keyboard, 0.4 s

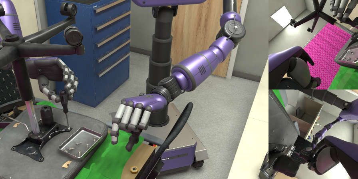R -292 695 1079, 48 21 -85, 88 -7 47, 26, tips 26 56 218, 36 107 219, 7 108 219, -21 102 213, -48 106 191. L -25 760 866, -33 66 -68, 53 72 44, 45, tips 27 -33 218, 27 -132 220, 11 -76 130, -17 -70 116, -37 -68 104. Camera 1605, 1 52 86, 100 -2 0

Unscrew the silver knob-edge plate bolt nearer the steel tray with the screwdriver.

R> d3 r7 w1 e10 x15
